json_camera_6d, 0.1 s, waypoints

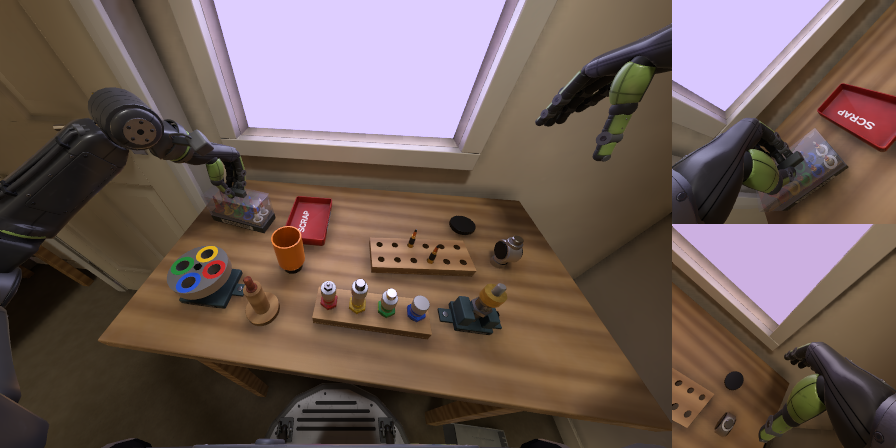R 359 -139 342, 0 70 71, 0 -71 70, 96, tips 15 -12 123, 21 106 124, 4 106 125, -13 107 122, -28 104 102. L -234 -81 520, 3 68 73, -39 68 -62, 10, tips 15 -32 124, 21 -58 126, 4 -57 125, -13 -55 121, -27 -53 109. Camera 412, 0 -70 -72
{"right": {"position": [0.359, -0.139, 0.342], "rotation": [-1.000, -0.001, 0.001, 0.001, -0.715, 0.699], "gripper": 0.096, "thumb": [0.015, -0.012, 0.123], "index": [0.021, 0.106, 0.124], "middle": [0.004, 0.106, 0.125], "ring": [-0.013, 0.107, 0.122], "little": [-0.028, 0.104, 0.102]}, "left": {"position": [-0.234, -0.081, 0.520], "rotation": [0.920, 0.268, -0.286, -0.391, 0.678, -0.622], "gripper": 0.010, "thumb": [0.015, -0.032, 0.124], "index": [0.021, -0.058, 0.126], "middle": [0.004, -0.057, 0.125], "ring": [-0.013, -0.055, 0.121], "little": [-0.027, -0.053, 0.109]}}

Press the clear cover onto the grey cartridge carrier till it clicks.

{"right": {"position": [0.359, -0.139, 0.343], "rotation": [-1.000, 0.000, 0.002, 0.001, -0.714, 0.700], "gripper": 0.096, "thumb": [0.015, -0.012, 0.123], "index": [0.021, 0.106, 0.124], "middle": [0.004, 0.106, 0.125], "ring": [-0.013, 0.107, 0.122], "little": [-0.028, 0.104, 0.102]}, "left": {"position": [-0.234, -0.083, 0.518], "rotation": [0.919, 0.270, -0.289, -0.394, 0.668, -0.631], "gripper": 0.000, "thumb": [0.015, -0.037, 0.124], "index": [0.021, -0.054, 0.125], "middle": [0.004, -0.057, 0.125], "ring": [-0.012, -0.053, 0.121], "little": [-0.027, -0.054, 0.109]}}
